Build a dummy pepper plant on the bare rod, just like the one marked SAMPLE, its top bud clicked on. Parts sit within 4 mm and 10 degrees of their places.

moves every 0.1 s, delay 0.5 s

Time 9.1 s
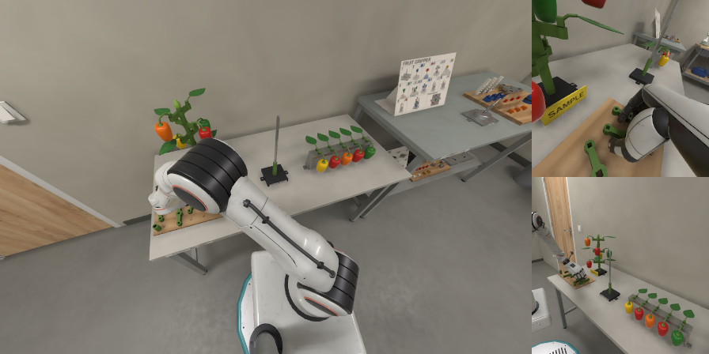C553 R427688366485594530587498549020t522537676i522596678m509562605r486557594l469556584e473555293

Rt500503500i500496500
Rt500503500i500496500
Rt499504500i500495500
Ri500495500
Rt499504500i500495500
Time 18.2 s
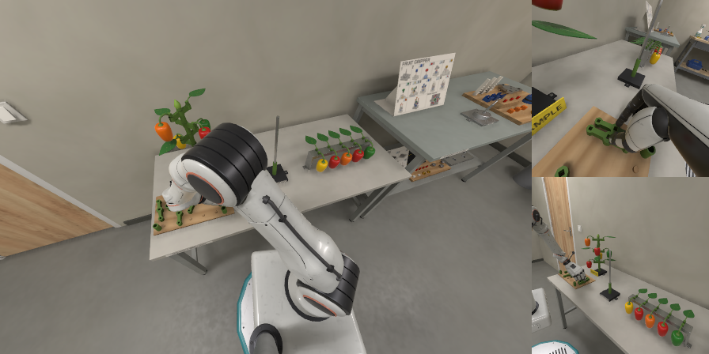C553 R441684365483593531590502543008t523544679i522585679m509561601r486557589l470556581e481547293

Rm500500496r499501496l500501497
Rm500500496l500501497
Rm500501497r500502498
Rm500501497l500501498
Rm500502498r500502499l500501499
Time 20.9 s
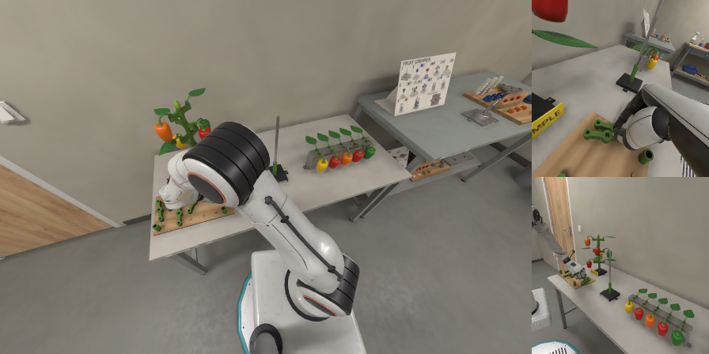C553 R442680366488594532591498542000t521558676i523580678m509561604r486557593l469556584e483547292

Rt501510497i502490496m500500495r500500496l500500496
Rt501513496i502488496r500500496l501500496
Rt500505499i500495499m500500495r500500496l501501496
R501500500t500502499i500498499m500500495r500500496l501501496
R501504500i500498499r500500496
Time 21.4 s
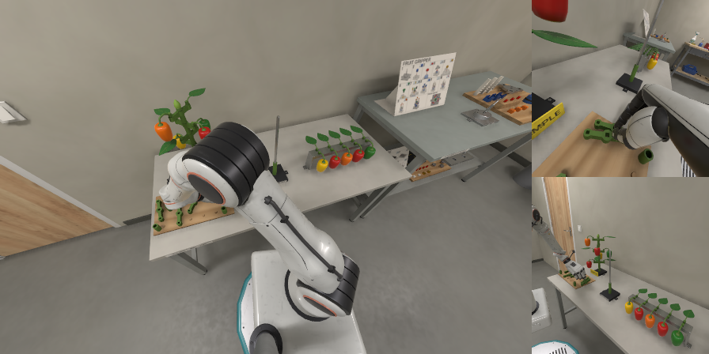C553 R442680366488594532591497542000t521557676i523577679m509561605r486557594l470556585e482547292

R501508500m500501497r499501497l500501497
R501510500r499502498l500501499
R501509499
R501508499m500500501r500501500l500500501
R501508499l501499501
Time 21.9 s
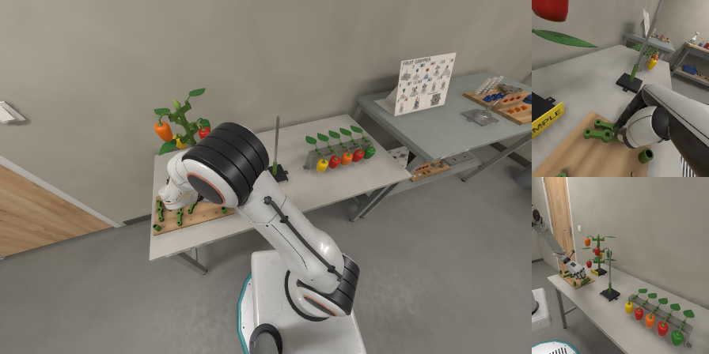C553 R442680366488594532591498542000t521558676i523576678m509562597r486557587l470557579e482547292

Rt501496500i500504501m500500503r500500502l501499502
Rt500485500i498516501m500498505r500501504l501498504
Rt500477500i498523501m500498506r500500505l501499506
Ri497525501m500499505r500501504l500499505
Ri497526502m500500503r500500503
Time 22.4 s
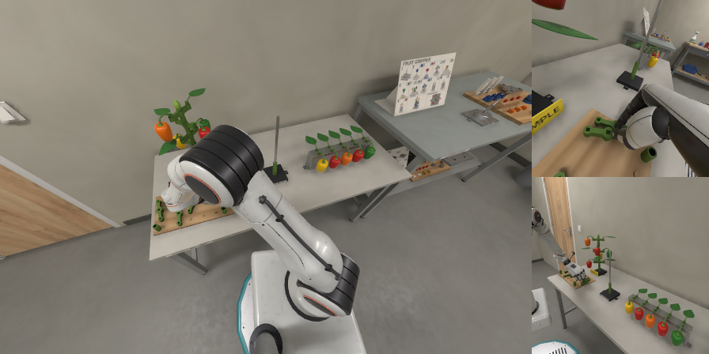C553 R442684366488594533591497542000t521558676i523575678m509563596r486558585l469558577e480549293

Rt500497500i497524502m500501503r500499502
Ri496525503
Ri496525504r500499502
R505500500i496524504
R505494500i496522504
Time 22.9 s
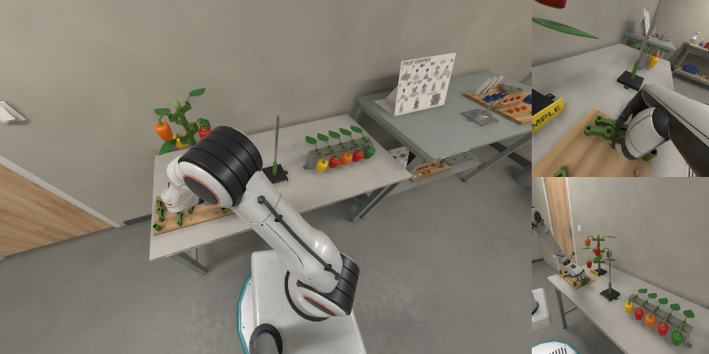C553 R442685366488594533590497542016t521536676i523585675m509561603r486559591l470556584e480549293

R504488500i497517502
R501483501i500497500
R500483500t500501500i502487499
R500488499i502486499
R501494499i501490499
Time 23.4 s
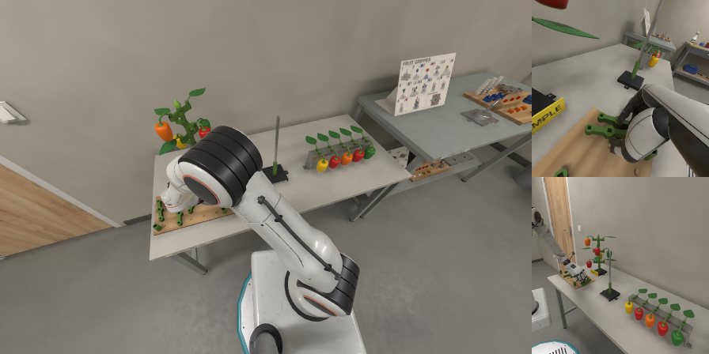C553 R442684366488594533591497542028t521534676i521605678m509562606r486557594l470556584e481548293

hold
R501499500
hold
hold
R500502500500498500500
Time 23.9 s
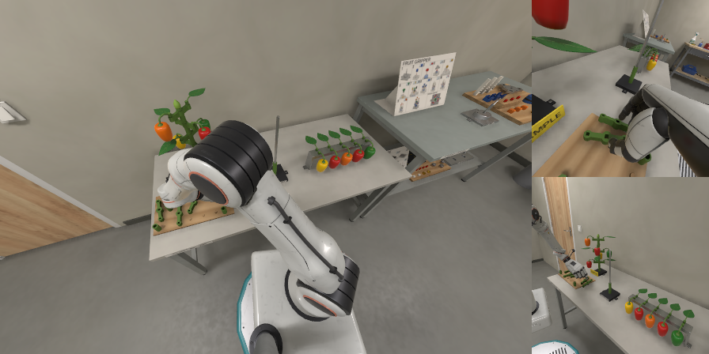C553 R442677366488594532591498542026t521535676i521603678m509562606r486557594l470556584e484545291

R499505501500495500500
R498508503500491500500
R497509504500489500500
R496510505500488501500
R496510505500489501500
R498510504500491501500
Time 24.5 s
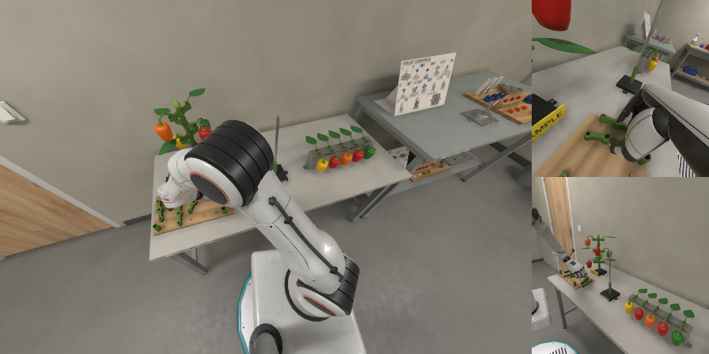C553 R442678366487594531589497545025t521535676i521600678m509562606r486557594l470556584e484545291

R498510502500494500500
R500511500500497500500
R500510500
R501505500
R501501499
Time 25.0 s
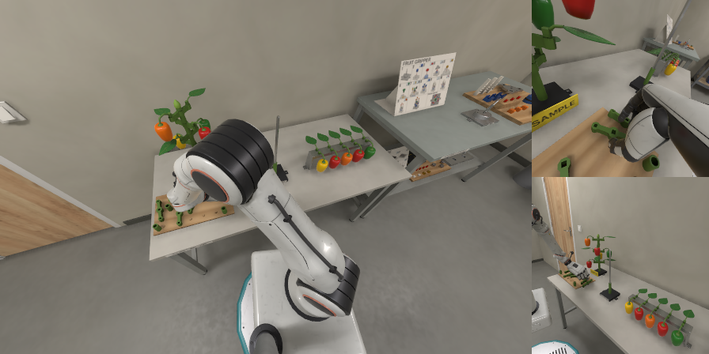C553 R439684368480594528578498562025t521535676i521600678m509562606r486557594l470556584e484546292

hold
hold
Rt500502500i500497500
hold
Rt500503500i500497500
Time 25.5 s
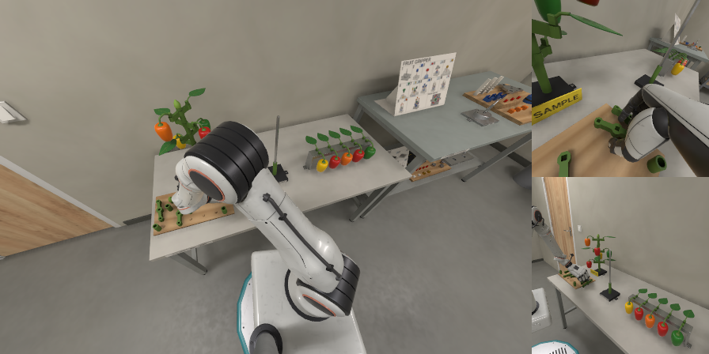C553 R439688369480594527577498564025t521535676i521600678m509562606r486557594l470556584e482548294

Rt500503500i500496500
Rt500503500
Rt500503500i500496500
Rt500503500i500496500
Rt500503500i500496500
Rt500503500i500496500
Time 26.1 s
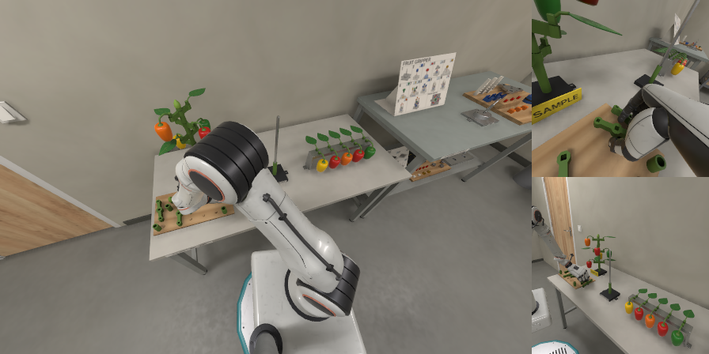C553 R439688369480594527577498564019t521538676i521597678m509562606r486557594l470556584e482548293

Rt500503500i500496500
Rt500503500i500496500
Rt500499500i500495500
Rt500501499i500498499
Rt500505499i501494498m500500497r500500497l501500498
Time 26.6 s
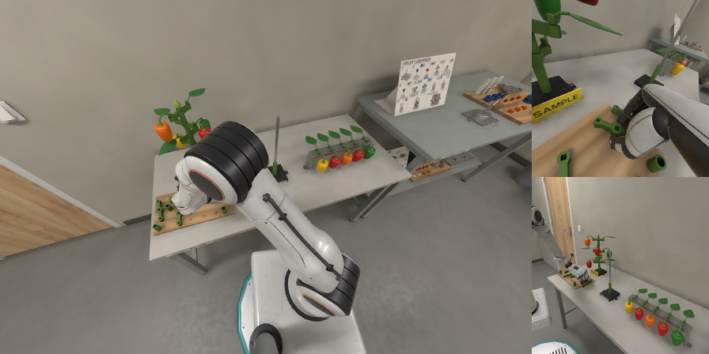C553 R439688369480594527577498564012t522543676i522591678m509562606r486557594l470556584e482548293

Rt501510498i501493498m500499495r500500496l501501496
R501498500i501493498m500499495r500500496
R501494500t501509498i501491498m500500495r500500496l501501496
R501490500t500509498m500500495r500500496l501501497
R500485500r500500496l501501497
R500483500t500510497i501490497m500500496r500501496l500501497
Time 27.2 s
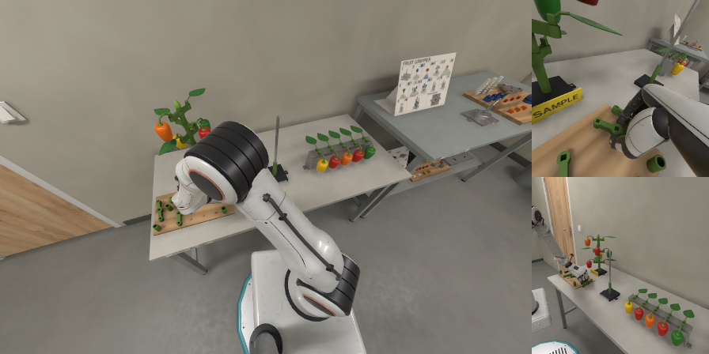C553 R439688369480594527577498564011t521543676i522588678m509562604r486557592l470556583e482548293

R501486499t501510497m500500496r500501496l500500497
R501490499m500500496r499501496l500501497
R501494500t502511497m500500496r499501496l500501497
Rm500501496
Ri501489497r500502498l500501498
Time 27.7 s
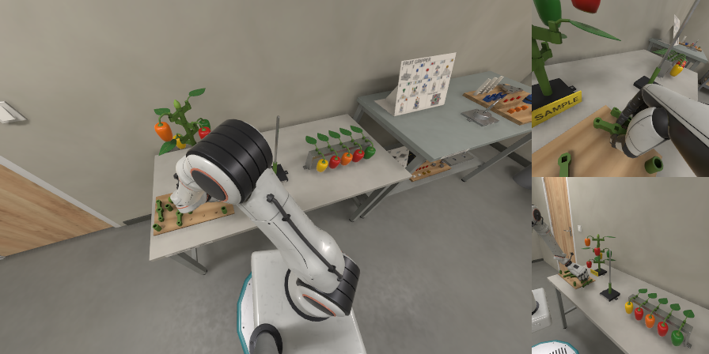C553 R439683369479594527577498564009t521544676i522588678m509561597r486557586l470557578e485545292

Ri502489497m500502498
R501498499t501512497r500502499
R503492499
R507483500501501498500i502488497
R514472500501502496500
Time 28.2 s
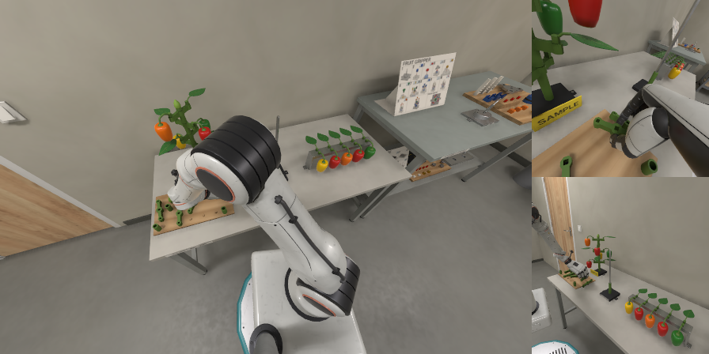C553 R439680369480594527577498564009t522544676i522588678m509562590r486559581l469559573e487544291

R520463500501504495500
R526455500502506494500
R530449500502507493500
R532447499501508492500
R533446498501509492500
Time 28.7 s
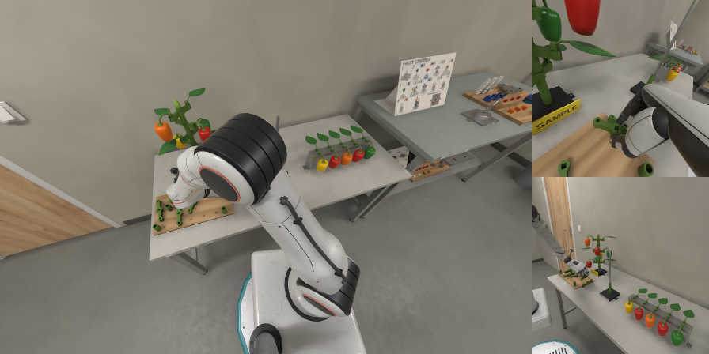C553 R442673369483594528577495563010t522544676i522588678m510564589r486561580l469559572e490540289

R533446498501511493500
R532446498501513494500
R532445498501514495500
R531445497500516496500
R530445499500518498500
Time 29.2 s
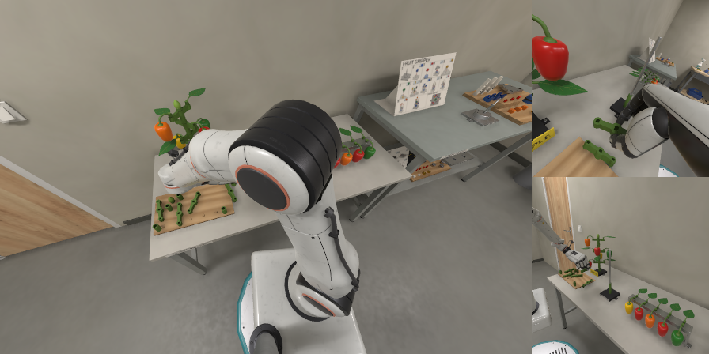C553 R458646368498595532583484553010t522544676i522588678m510564589r486561580l469559572e505532281

R529445502501520500500
R530446508502524502500
R531447516502528504500
R533455527503530506500
R535466536505530507500
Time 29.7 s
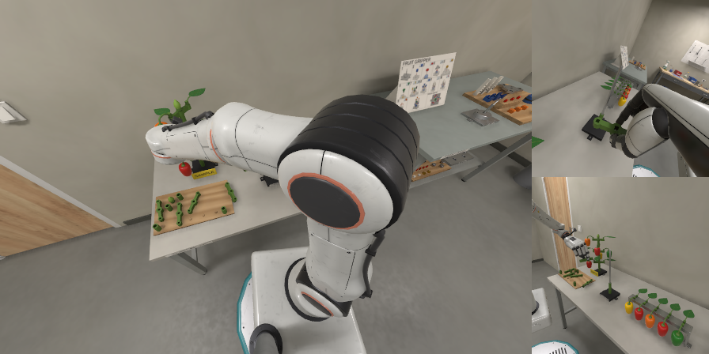C553 R475617367511595531593479529010t522544676i522588678m510564589r486561580l469559572e516528275

R537480541506527506500
R537492540505523505500
R533500534504517503500
R526504526503511502500
R518505517503506501500
